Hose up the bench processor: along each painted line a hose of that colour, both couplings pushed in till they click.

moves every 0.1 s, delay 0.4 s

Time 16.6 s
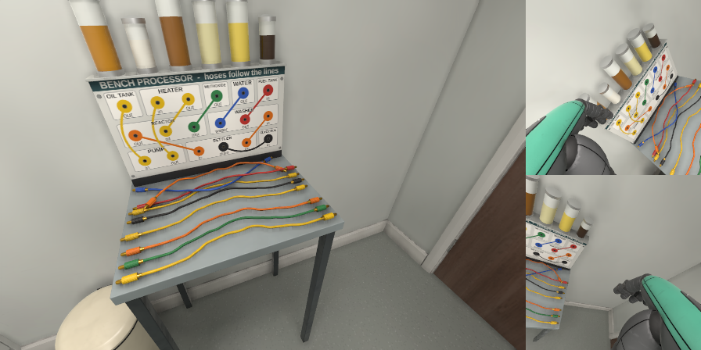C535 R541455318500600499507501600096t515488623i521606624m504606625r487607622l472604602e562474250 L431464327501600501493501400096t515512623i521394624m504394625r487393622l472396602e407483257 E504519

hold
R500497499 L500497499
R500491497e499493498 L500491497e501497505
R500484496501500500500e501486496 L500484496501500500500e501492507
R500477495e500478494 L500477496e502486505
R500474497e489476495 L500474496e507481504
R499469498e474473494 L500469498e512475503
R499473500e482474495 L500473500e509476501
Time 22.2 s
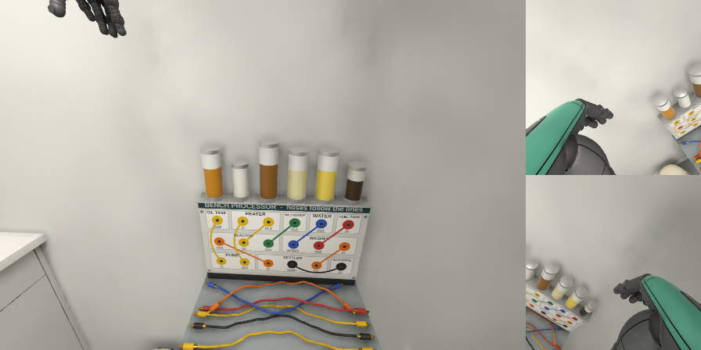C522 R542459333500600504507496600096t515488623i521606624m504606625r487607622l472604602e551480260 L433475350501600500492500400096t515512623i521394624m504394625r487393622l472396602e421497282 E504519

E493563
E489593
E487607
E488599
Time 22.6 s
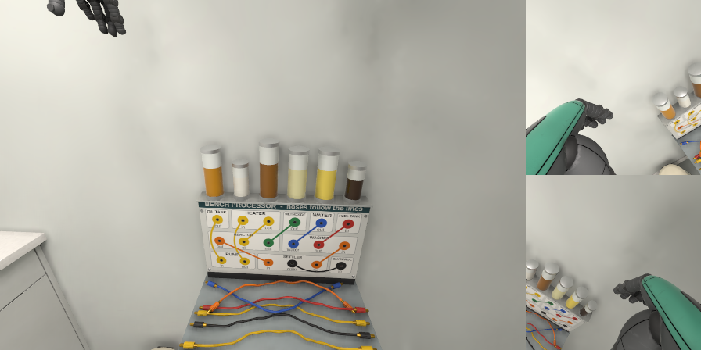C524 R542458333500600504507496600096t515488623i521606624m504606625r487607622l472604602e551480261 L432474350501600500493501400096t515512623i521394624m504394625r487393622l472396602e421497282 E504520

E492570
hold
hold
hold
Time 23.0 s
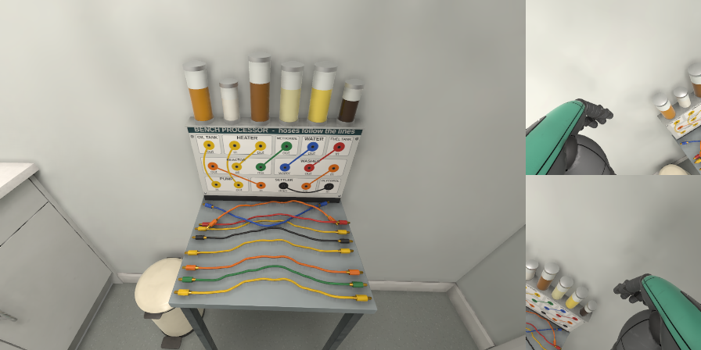C546 R537449338500600504502496600096t515488623i521606624m504606625r487607622l472604602e549471266 L427465350501600500497500400096t515512623i521394624m504394625r487393622l472396602e419488282 E501542

hold
hold
hold
hold
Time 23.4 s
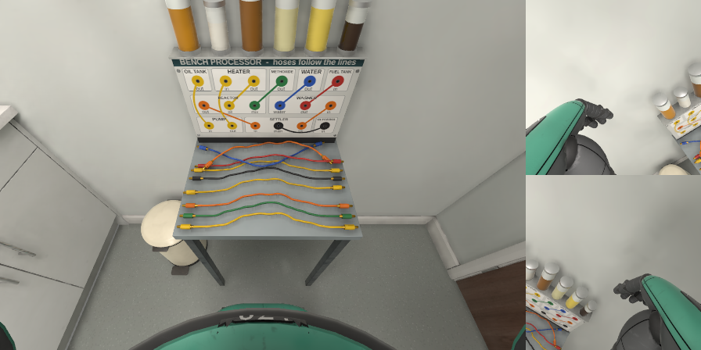C554 R535446341500600504500496600096t515488623i521606624m504606625r487607622l472604602e549468269 L425462351501600500499500400096t515512623i521394624m504394625r487393622l472396602e418485283 E500550

Li499500500m500504500
Li498500500m500524497r500516501l500505502
Li496500500m501551480r500543492l502529507
Li495500500m502555456r502562465l506558491
Lm502534456r503548448l507559463
Lm501512473l505533455
Ll501507467
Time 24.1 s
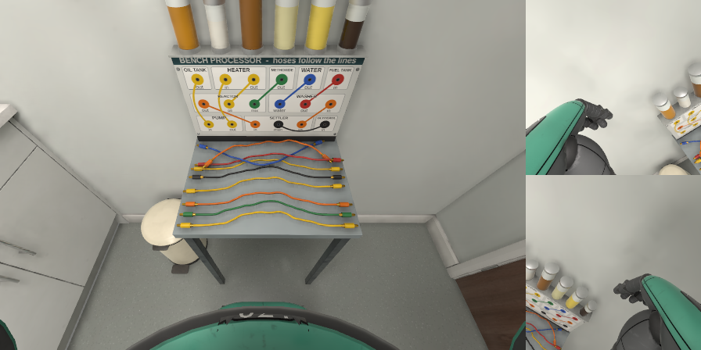C554 R535446341500600504500496600096t515488623i521606624m504606625r487607622l472604602e549468269 L425462351501600500499500400089t515512623i519394624m504421621r487412622l472405606e418485283 E500550

Lm500501495l500500489
Lr500499495l500500495
Ri499500500m500496500
Ri497500500m500476497r500484501l500495502
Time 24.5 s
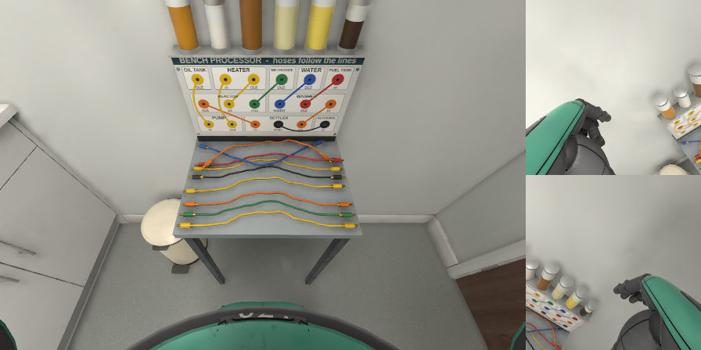C554 R535446341500600504500496600096t515488623i521606624m504606625r487607622l472604602e549468269 L425462351501600500499500400071t515512623i515396624m506456578r490460570l479461563e418485283 E500550

Ri496500500m501449480r500456492l502471507
Ri495500500m502445456r502438465l506442491
Rm502466456r503452448l507442463
Rm501488473r502478457l505467455
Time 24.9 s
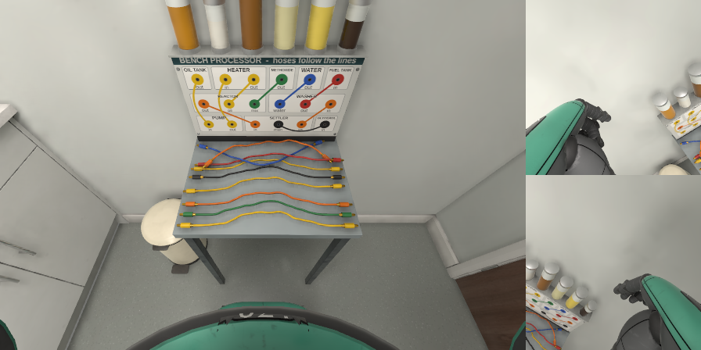C554 R535446341500600504500496600095t515488623i519606624m504591624r487597623l472601604e549468269 L425462351501600500499500400071t515512623i515396624m506456574r490459566l478461560e418485283 E500550

Rl501493467
Rm500499495r500500495l500500489
Rr500500498l501500498
Rr500500498l500500498
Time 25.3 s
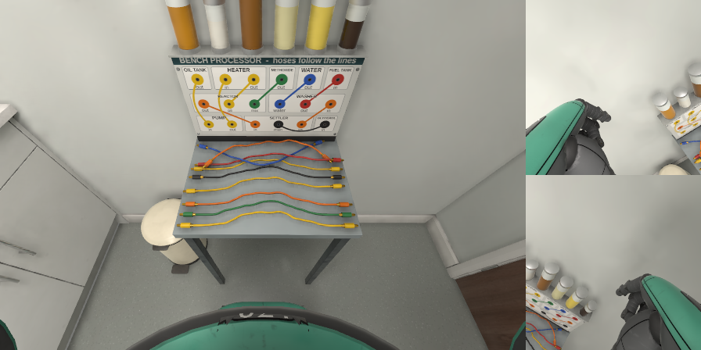C554 R535446341500600504500496600072t515488623i515605624m506545579r490540574l479538574e549468269 L425462351501600500499500400071t515512623i515396624m506456574r490459566l478461560e418485283 E500550

hold
Rr500500498l500500498
Rr500501499
Rr500501499
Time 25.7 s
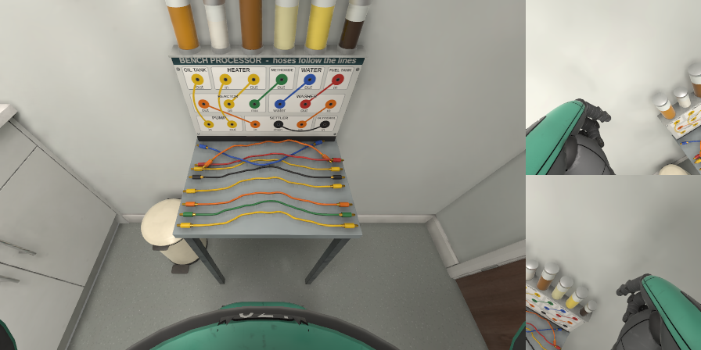C554 R535446341500600504500496600072t515488623i515605624m506544574r490539567l478539560e549468269 L425462351501600500499500400071t515512623i515396624m506456574r490459566l478461560e418485283 E500550

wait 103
R500500500
R499500501500500501500
R497500503501501503500
R494500506501501505500
R492500508502502508500e505502503 L500500500
R489500510502502510500e508502504
R488500511502502512500e511502504
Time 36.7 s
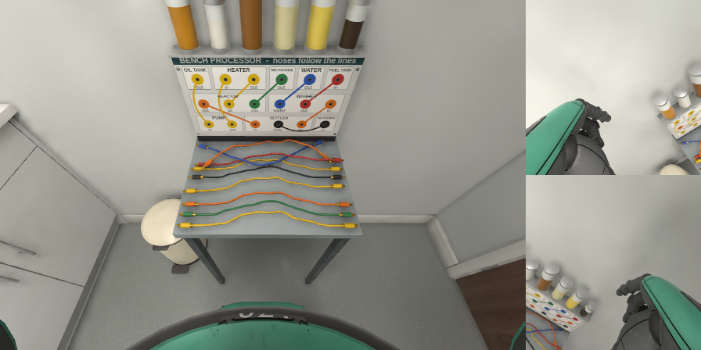C554 R535446341498600505501495600072t515488623i515605624m506544574r490540566l479539560e549468269 L425462351501600500499500400071t515512623i515396624m506456574r490459566l478461560e418485283 E500550

R485499513502503515500
R483499513502504518500
R479498513501504520500
R478498513500504523500
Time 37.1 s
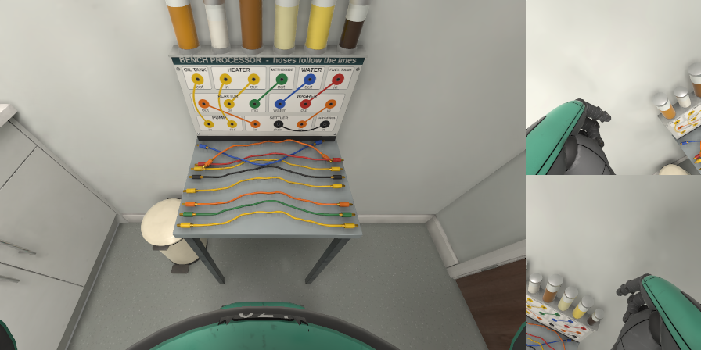C554 R530447345486599508504493600072t515488623i515605624m506544574r490540566l479539560e551469270 L425462351501600501499501400071t515512623i515396624m506456574r490459566l478461560e418485283 E500550

R476497513498504526500
R475495512496504529500
R474494511494504531500e515507506
R474492508492505533500e520507506
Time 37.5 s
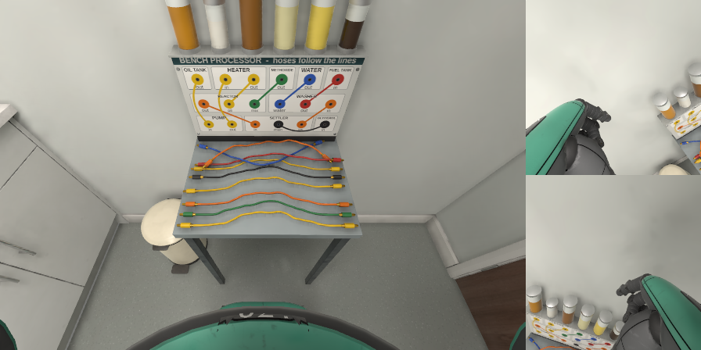C554 R520446351457590511513494599072t515488623i515605624m506544574r490540566l479539560e556471273 L425462351501600500499500400071t515512623i515396624m506456574r490459566l478461560e418485283 E500550

R475491505489505536500e523509507
R477489503485504538500e521511508
R480488502481504540500e521512507
R483485500478503541500e521512507
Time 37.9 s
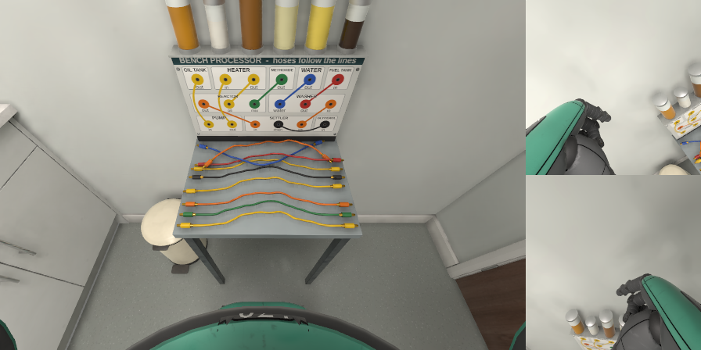C554 R510443355428569508518508598072t515488623i515605624m506544574r490540566l479539560e562474276 L425462351501600500499500400071t515512623i515396624m506456574r490459566l478461560e418485283 E500550

R486486498474502542500e522514507
R490485496470501543500e523515507
R494485496466499543500e523516505
R497483495463497545500e523516504
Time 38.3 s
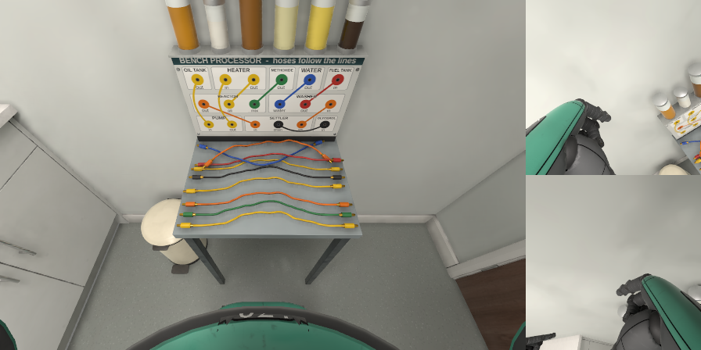C554 R500437355403523502511539591072t515488623i515605624m506544574r490540566l479539560e570478279 L425462351501600500499500400071t515512623i515396624m506456574r490459566l478461560e418485283 E500550

R499479493460494548500e523516503
R501476491460492550500e522517502
R504473490463491549500e519515501
R507477492466491547500e516513500
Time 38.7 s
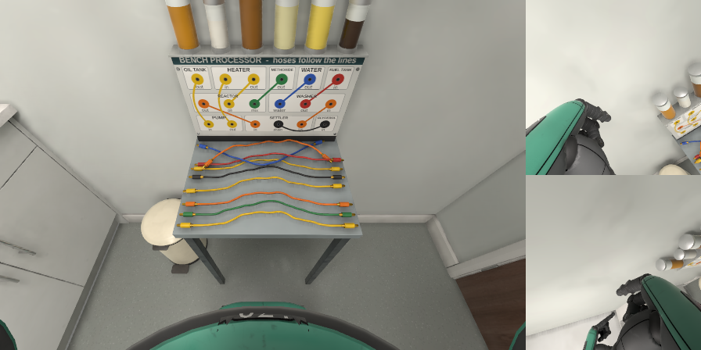C554 R496427354410457507470575559072t515488623i515605624m506544574r490540566l479539560e579484281 L425462351501600500499500400071t515512623i515396624m506456574r490459566l478461560e418485283 E500550

R510482495467491545500e514511499
R514491500467492543500
R518501504466492542500
R520512508464493541500
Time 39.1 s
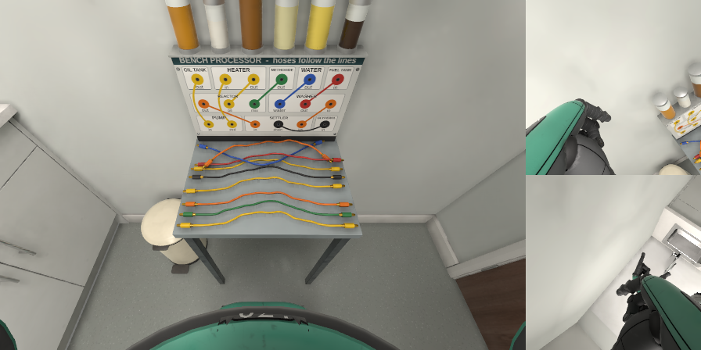C554 R500415351452419533418555517072t515488623i515605624m506544574r490540566l479539560e587490281 L425462351501600500499500400071t515512623i515396624m506456574r490459566l478461560e418485283 E500550

R520523510463494539500
R519533511463496537500
R519543510463497536500
R518553509463499534500e511509497
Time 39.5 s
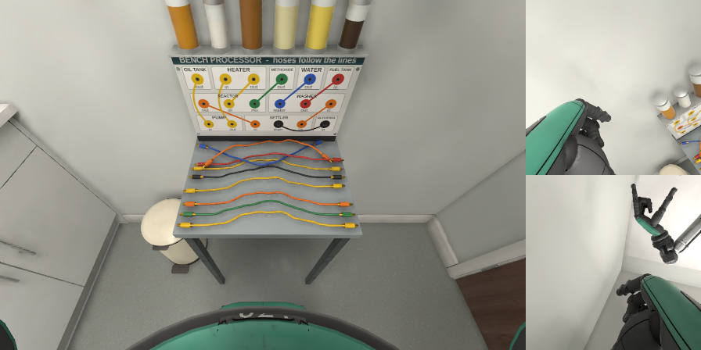C554 R508417355493428569400502492072t515488623i515605624m506544574r490540566l479539560e592494280 L425462351501600500499500400071t515512623i515396624m506456574r490459566l478461560e418485283 E500550

R518562507462502532500e512507494
R518571504461505530500e511505493
R518579499461507527500e511506493
R519582493462510524500e511505492
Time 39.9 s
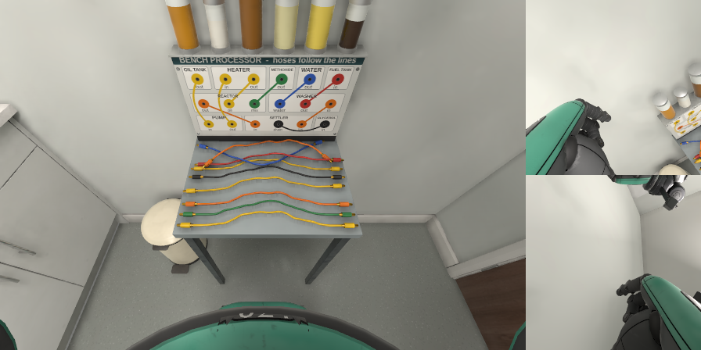C554 R516434359513468594410457498072t515488623i515605624m506544574r490540566l479539560e597498279 L425462351501600500499500400071t515512623i515396624m506456574r490459566l478461560e418485283 E500550

R519583487463513521500e510504493
R520581480465515518500e509504493
R521577474467516515500e508504493
R522571469470517512500e508504493
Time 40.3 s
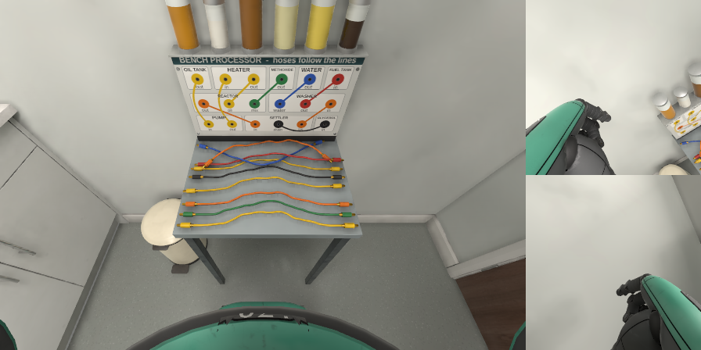C554 R523467359522526594433434534072t515488623i515605624m506544574r490540566l479539560e602501276 L425462351501600500499500400071t515512623i515396624m506456574r490459566l478461560e418485283 E500550

R523563465473518509500e506503494
R523556464475518505500e506503495
R522550463478517503500e504503496
R520541465481516501500e504503497
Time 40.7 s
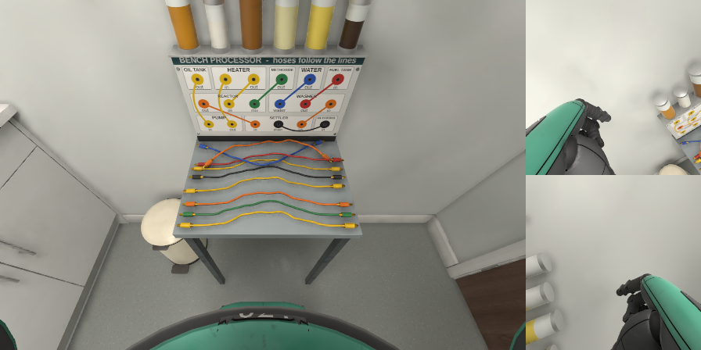C554 R532500349528569566459447574072t515488623i515605624m506544574r490540566l479539560e606503273 L425462351501600500499500400071t515512623i515396624m506456574r490459566l478461560e418485283 E500550

R519534467484515500500e503502497
R517528470486513499500e503503498
R515521474488511498500e503500497
R512516478491509498500
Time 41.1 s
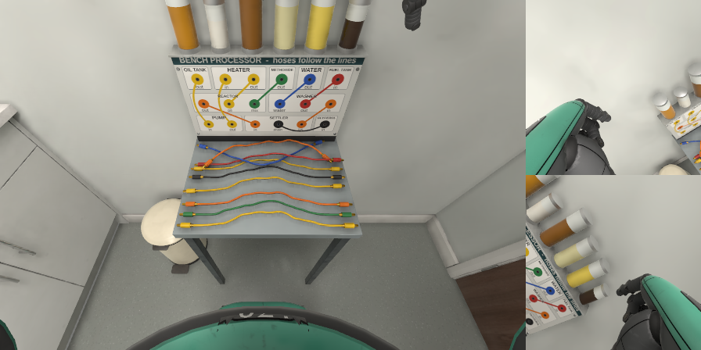C554 R542524331536588531484473595072t515488623i515605624m506544574r490540566l479539560e608505271 L425462351501600500499500400071t515512623i515396624m506456574r490459566l478461560e418485283 E500550

R510512483493507498500
R507508488495505499500
R504504493497503499500
hold
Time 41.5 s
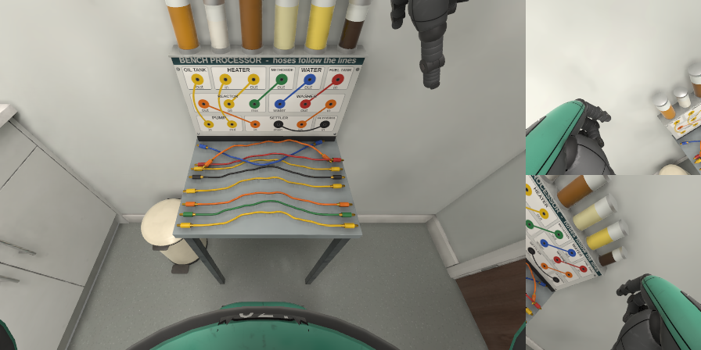C554 R547532321541590514496486599072t515488623i515605624m506544574r490540566l479539560e610506269 L425462351501600500499500400071t515512623i515396624m506456574r490459566l478461560e418485283 E500550

R500500499
hold
hold
hold
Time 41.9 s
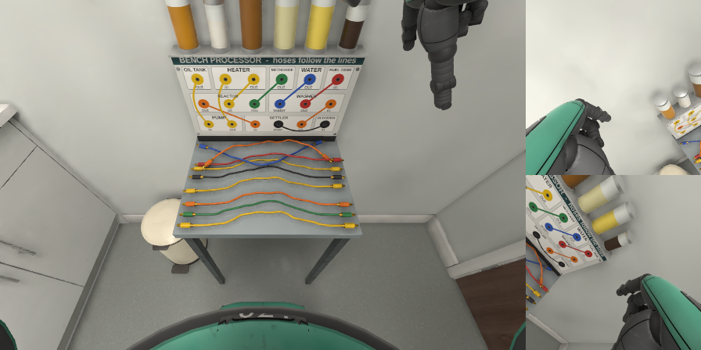C554 R549535317542590508501491600072t515488623i515605624m506544574r490540566l479539560e610506269 L425462351501600500499500400071t515512623i515396624m506456574r490459566l478461560e418485283 E500550

R500509506500503501500t500501500i500495501e499497500 L504518501500497501500t500499500i500501500e479518504
R500519511501505502500t500506502i500488502e498498502 L508538503500494502500t500494501i500507501e465535507
R499527515501507502500t500512501i500484501e496502506 L510554504500492502500t500488502i500511501e458541505
R498529516501508502500t500515501i500486501 L512556504500491501500t500485501i500508500e464535498
R499529516501508503500i500488500 L513557504500491502500t500487500e467524490
R500528515502508503500t500510500i500488500 L514557503499491502500t500490500i500507499e472518487
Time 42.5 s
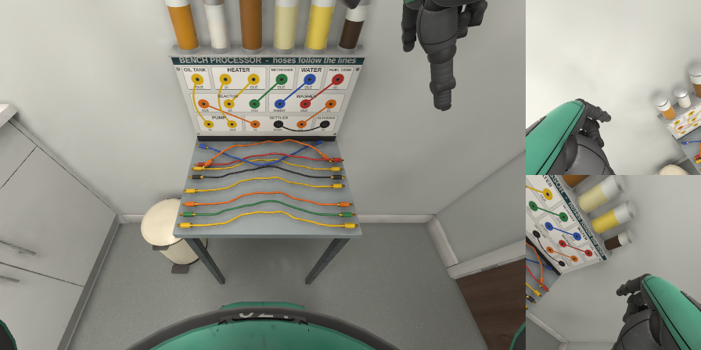C554 R549538319541591506505491599067t515489623i515600625m506544574r490540566l479539560e609506270 L426469351499600501503501400066t515510623i515401626m506456574r490459566l478461560e411491285 E500550

R501529515502508503500t500512500i500489500 L514557502499491502500t500489500i500509500e478517489
R500529515502508502500t500512500i500488500 L514557502499491501500t500488500i500510500e485520496
R500529516501508503500t500510500i500488500 L512558504500491502500t500490500i500510500e489521499
R499528516501508503500t500509500i500489500 L512556505500491502500t500491500i500511500
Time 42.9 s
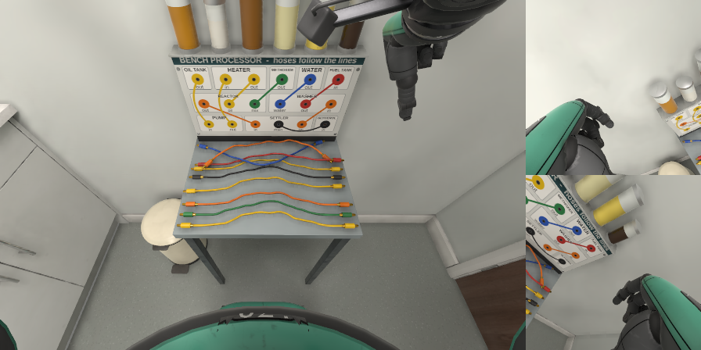C554 R549550325538592503516490598043t515505625i515582626m506544574r490540566l479539560e608508274 L431492353496600501515502401045t515494624i515411626m506456574r490459566l478461560e398502281 E500550

R499529516501508503500t500509500i500494500 L512556504500491502500t500492500i500512500
R499529515502508502500t500510500i500497500 L513556503500491502500t500491500i500511500
R500529515502508502500t500506499i501492498r500500499l500500499 L513556503500491502500t500492500
R500529515502508503500t500501500i500499500r500500499 L513556504500491502500t500496500
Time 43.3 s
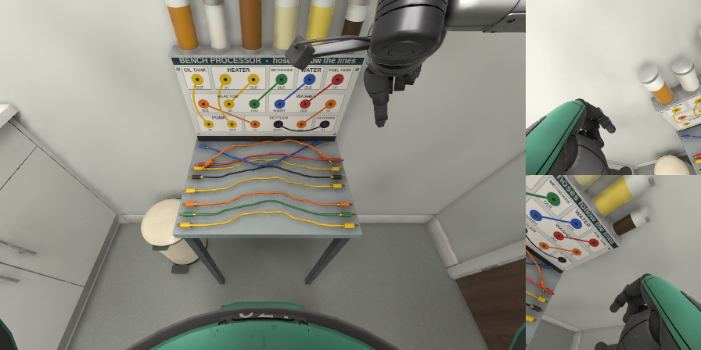C554 R549560331536593500526490596025t515517625i515569626m506544574r490540566l479539560e605512279 L436512354493600500526502404028t515483625i515422626m506456574r490459566l478461560e392510280 E500550

R500529516502508503500t500501500i500499500e492510510 L513556504500491502500t500499499i500504499e506516509
R499529516502508503500t501512497i501491497m500500498r500500499l501500499e490510511 L513557504500491502500t500498500i500501500e507516509
R499529515501508503500t500503500i499502500m500499500r500500501l501500500e489511511 L513556503500491503500e510516511
R499529515501508503500m500500501r500500501 L513556504500491503500e513518513
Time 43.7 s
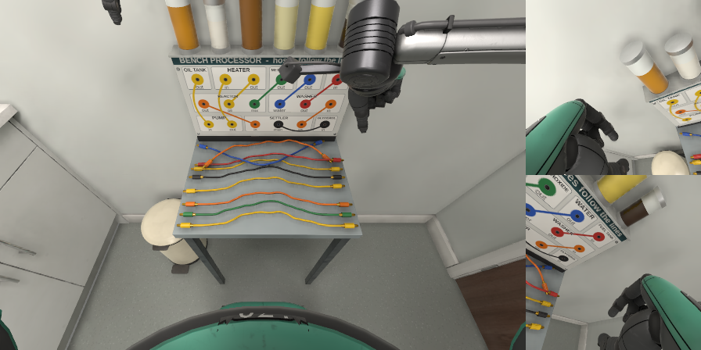C554 R548572337533595498537489592011t515527624i516562625m506544574r490540566l478539560e601518284 L440535356491600499538503408012t515473625i516434626m506456574r490459566l478461560e393519283 E500550

R500528515502508503500l500500501 L513556504500491502500e513519512
R500529515502508503500 L512556504500491502500e516521513
R499529515502508503500 L512556503501491502500e518522513
R499529515501508502500 L513556503501491502500e521522513
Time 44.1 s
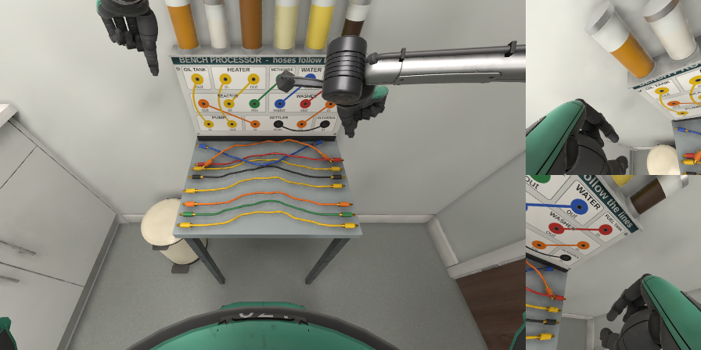C554 R548584343528596496548490587004t516532624i516560624m506543573r490540566l479539559e597522288 L446557357487599497550504413010t515471625i516435626m506456574r490459566l478461560e396525287 E500550

R500528515501508503500 L513556504500491502500e522522512
R500528515502508503500 L512556504500491503500
R500530517502507503500 L511554505500492502500
R499529519501506502500 L510549507501493502500
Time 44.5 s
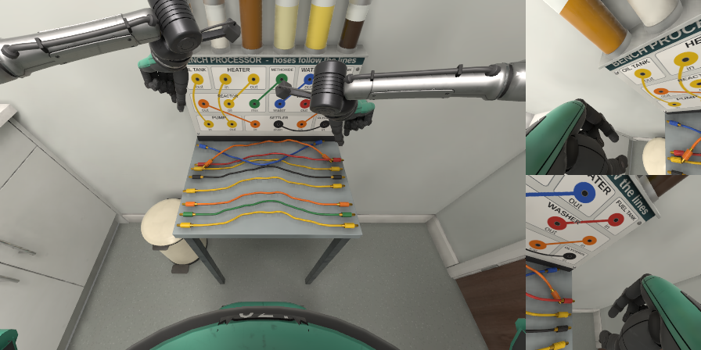C554 R548596349524597495558490581010t515529624i515564625m506544575r490540566l479539560e592528292 L450580359485599496560506420009t515471625i516435626m506456574r490459566l478461560e403534292 E500550

R499530522501504501500 L507545511501495501500
R499532526501503501500 L505543514500497501500
R500534530 L502540517
R500534532 L501536519
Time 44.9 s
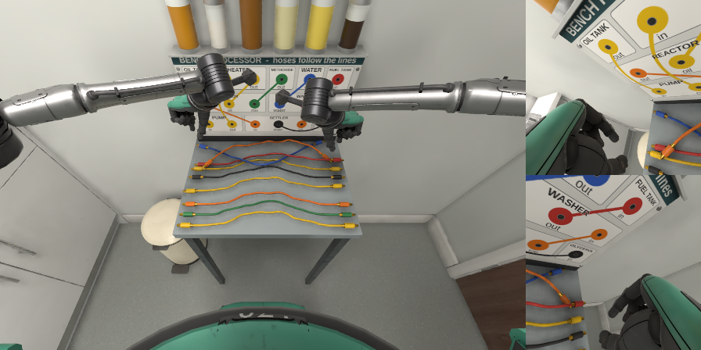C554 R548608356520598494567491574010t515529624i515564625m506544575r490540566l479539560e586535295 L455602361483598494569507428009t515470625i516435626m506456574r490459566l478461560e413544296 E500550

R500525523 L500525514501500500500
R500511511 L500511507
R500501502
hold
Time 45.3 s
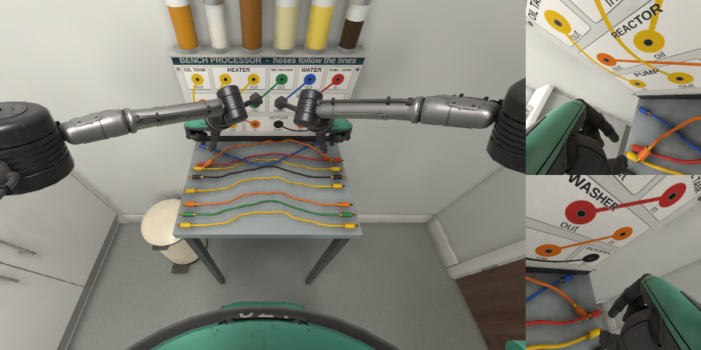C554 R548621367518598493570492571010t515529624i515564625m506544575r490540566l479539560e576543298 L457620367482598492572508431009t515470625i516435626m506456574r490459566l478461560e423552298 E500550

hold
hold
hold
L500499501
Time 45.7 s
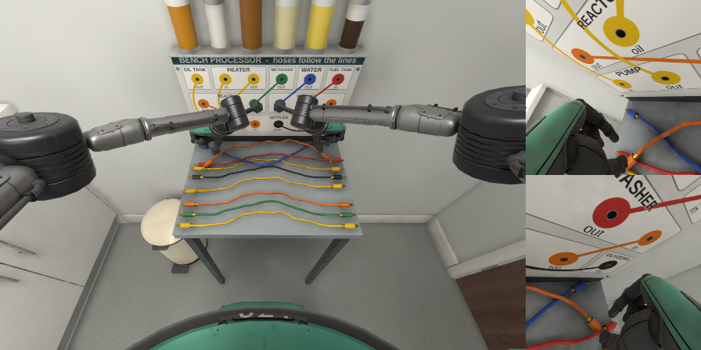C554 R548626371518598494570492571010t515529624i515564625m506544575r490540566l479539560e573545299 L457624369482598493572509431009t515470625i516435626m506456574r490459566l478461560e425553298 E500550

hold
hold
hold
R501508505 L501507500
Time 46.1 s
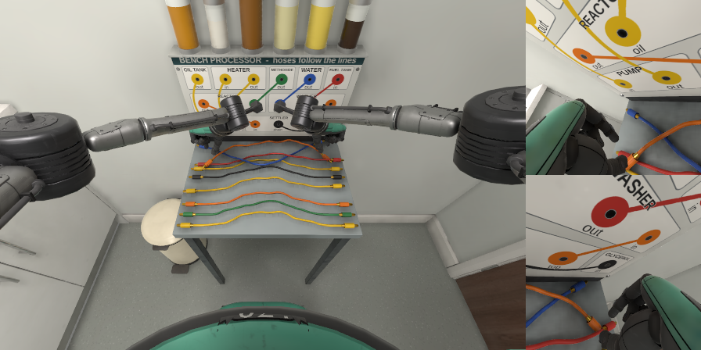C554 R548626371518598494570491571010t515529624i515564625m506544575r490540566l479539560e573545298 L457624369482598493572509431009t515470625i516435626m506456574r490459566l478461560e425553298 E500550

R501516510 L501515501
R502522513500500501500 L501520501500499499500
R502521512 L501519501
R502517508 L501515500
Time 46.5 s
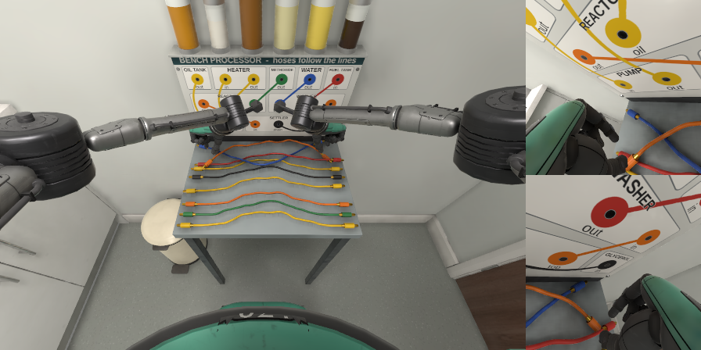C554 R548627372518598494570491571010t515529624i515564625m506544575r490540566l479539560e573546299 L457625370482598493572509431009t515470625i516435626m506456574r490459566l478461560e426553298 E500550

R500513504 L501513499
R500511501 L500511499
R500511500 L500510500
R500507500 L500506500
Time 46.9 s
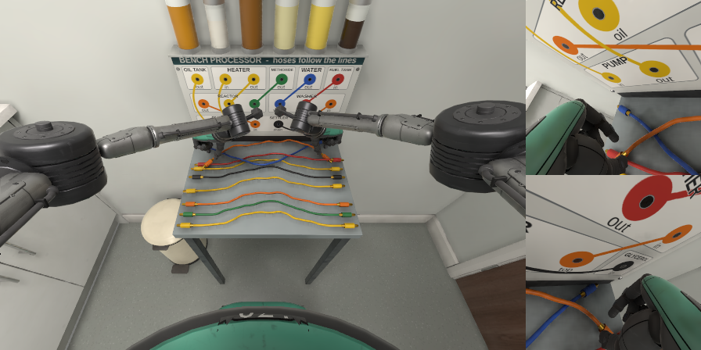C554 R549635376518598493570492571010t515529624i515564625m506544575r490540566l479539560e566552298 L457632370483598493573508432009t515470625i516435626m506456574r490459566l478461560e429557297 E500550

L500503500
hold
hold
hold
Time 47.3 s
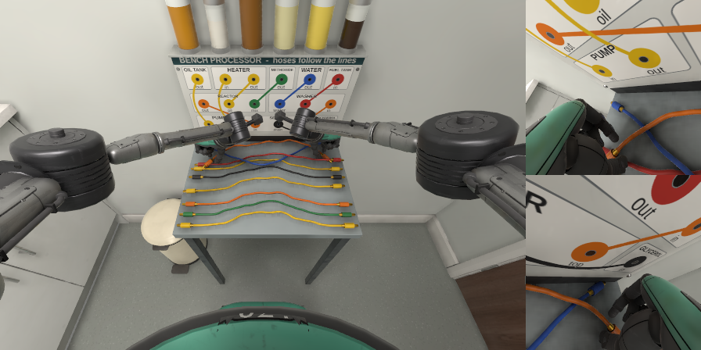C554 R548639377518598494570492571010t515529624i515564625m506544575r490540566l479539560e563554298 L458636370483598493573508432009t515470625i516435626m506456574r490459566l478461560e431559297 E500550

Rt500506500i501495500 Lt499494500i500507500
hold
Rt500506500 Lt500494499i501508499
Rt500505500i500495500 Lt500494499i501508499
Rt500505500i500496500 Lt500495500
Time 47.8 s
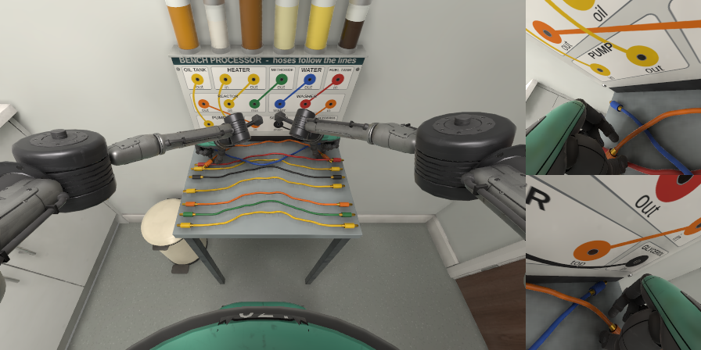C554 R549639377518598494570492571009t515530625i515563625m506544575r490540566l479539560e564554298 L457637370483598493573508432008t515470625i516437626m506456574r490459566l478461560e431559297 E500550

Rt500505500i500495500 Lt500501500i500505500
Rt500502500i501494500 Li501506499
Rt500500499 Li501508498
Ri501492498 Lt501496499i501504499
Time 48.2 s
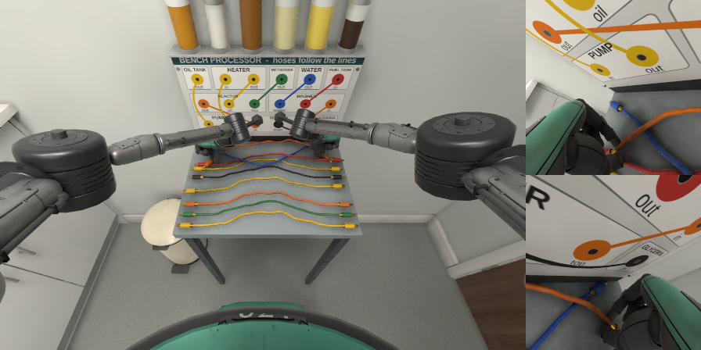C554 R549639377518598494570492571000t515536625i516558626m506544575r490540566l479539560e564554298 L457637370483598493573508432000t515464624i516444626m506456574r490459566l478461560e431559297 E500550

Rt500504499i501495499 Lt500490498i501507498m500500499r500500499l501499499
Rt500511497i501492497m500500499r500500499l500500499 Li501508497m500500497r500500497l501500497
Rt501513497i502489496m500500497r500500497l501500497 Ll501500497
Rt501510497i502490497 Lt501491497m500500497r500500497l500500497
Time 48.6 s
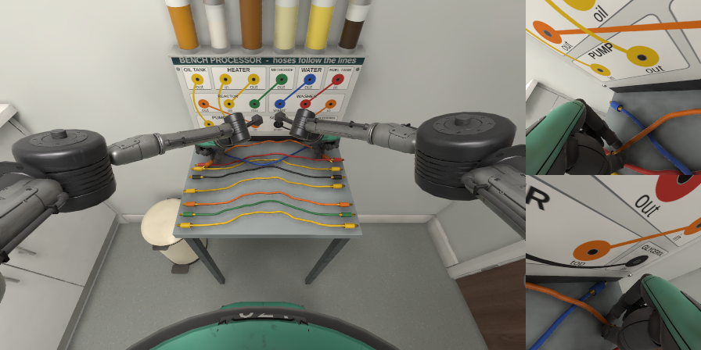C554 R549639377518598494570492571000t515536625i516555627m506544575r490540566l479539560e564554298 L457637370483598493573508432000t515467625i516448626m506456574r490459566l478461560e431559297 E500550

Rm500500497r500500497 Lm500500497r500500497l500500497
Rm500500497r500500497l500500497 Lt501491498m500500497
Rt500510497m500500497 Li502510497m500500497r500500497l500499498
Rm500500497r500500497 Lm500500497
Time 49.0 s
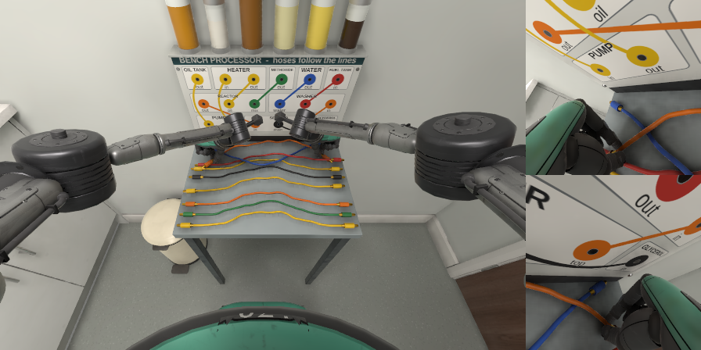C554 R549639377518598494570492571000t515538625i516555626m506544573r490540564l479539558e564554298 L457637370483598493573508432000t515464625i516446626m506456571r490459563l479461557e431559297 E500550

Rm500500497r500501498l500501498 Lt501491497m500500497r500499498l500499498
Rm500500497 Lt501489496i502511496m500500497r500499498l500499498
Rr500501499 L500499500i502512496
R497499503r500501499l500501499 L500497500t500488497i501512496m500499498r499499498l500499499
